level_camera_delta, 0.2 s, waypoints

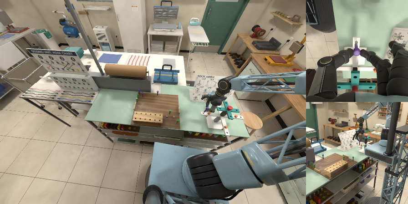R 456 718 466, -1 100 2, 13 -2 99, 15, tips 0 -21 175, 30 94 176, 0 17 177, -30 95 176. Base. Camera 1848, 0 81 59, 100 0 0

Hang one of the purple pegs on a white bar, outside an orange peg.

R501532500500500500486t500508497i500500500m500486495r500500500 B500500499
